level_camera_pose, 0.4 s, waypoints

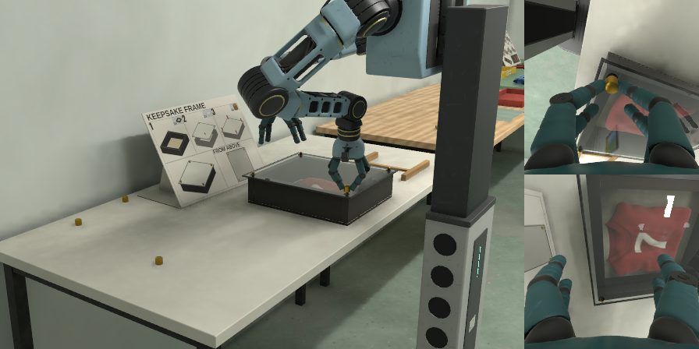R 61 474 1912, 13 99 -9, 81 -16 -56, 112, tips 18 -66 131, 19 66 131, -19 66 131, -19 -66 131. L 233 530 1647, 4 98 17, -97 0 25, 13, tips 18 15 131, 19 -15 132, -19 -26 131, -19 26 131. Base. Camera 1446, 0 30 96, 100 0 0
R515619728513599491581484444112t500500500i500500500m500500500r500500500 L558633662504598517403500525013t500500500i500500500m500500500r500500500 B500500500

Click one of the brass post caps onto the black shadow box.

Rm500500501 L558633662504598517403500525000t500493497i500511496
